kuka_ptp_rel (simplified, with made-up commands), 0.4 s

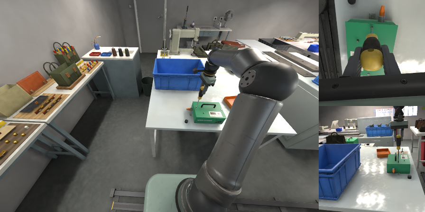R joints 31 30 27 81 -13 73 -101, 588 -124 259, 0 1 -100, 99 13 0, 31. Torso joints 452. Base. Camera 13 152 704, 69 2 -72, 2 -100 0

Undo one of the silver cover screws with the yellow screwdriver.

PTP_REL {A1 -7.12, A2 -1.87, A3 -10.76, A4 0.93, A5 5.31, A6 -1.39, A7 47.62}
GRIP(21.5)
